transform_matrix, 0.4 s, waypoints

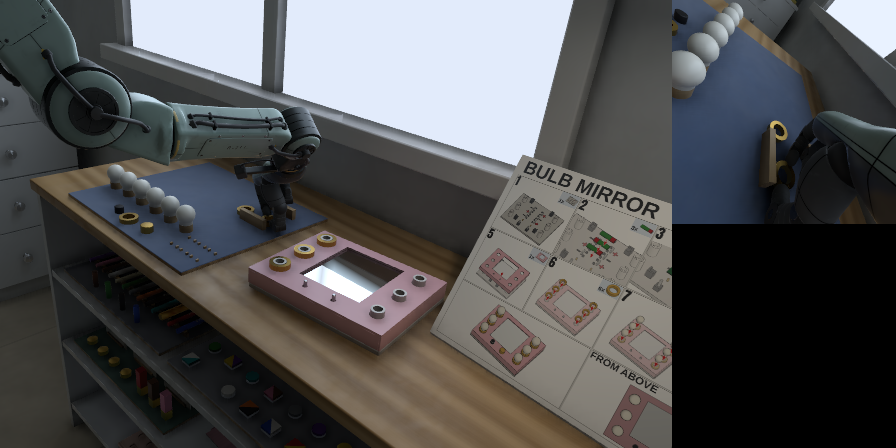R 674 34 8, 11 -3 -99, 43 90 2, 15, tips 22 33 129, 23 81 130, 8 53 79, -14 49 71. Base. Camera -21 -716 498, 69 58 -43, 67 -74 9
matrix: -0.897 0.427 0.115 0.674 0.426 0.904 -0.033 0.034 -0.118 0.019 -0.993 0.008; gripper: 0.015; thumb: 0.022 0.033 0.129; index: 0.023 0.081 0.130; middle: 0.008 0.053 0.079; ring: -0.014 0.049 0.071
base: 0.000 0.000 0.000

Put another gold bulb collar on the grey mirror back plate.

matrix: -0.827 0.553 0.103 0.675 0.551 0.833 -0.044 0.012 -0.110 0.020 -0.994 0.043; gripper: 0.001; thumb: 0.023 0.039 0.127; index: 0.024 0.073 0.127; middle: 0.008 0.054 0.076; ring: -0.014 0.050 0.068
